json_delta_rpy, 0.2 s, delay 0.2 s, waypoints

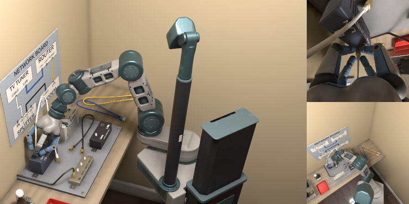R 306 575 117, -11 58 -81, -80 43 41, 24, tips 0 -22 157, 21 0 158, 0 22 157, -22 0 157. Base. Camera -910 912 1312, 64 -47 -61, -55 -83 7

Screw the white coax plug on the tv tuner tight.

{"arm": {"position": {"x": -0.3, "y": 0.8, "z": 0.3}, "rotation": {"roll": 0.0, "pitch": 0.0, "yaw": -6.5}, "grip": 0.06, "thumb": {"thumb_x": 0.0, "thumb_y": 8.4, "thumb_z": 0.0}, "index": {"index_x": -2.9, "index_y": 0.0, "index_z": -0.8}, "middle": {"middle_x": 0.0, "middle_y": -6.6, "middle_z": 0.0}, "ring": {"ring_x": 5.5, "ring_y": 0.0, "ring_z": 0.2}}}
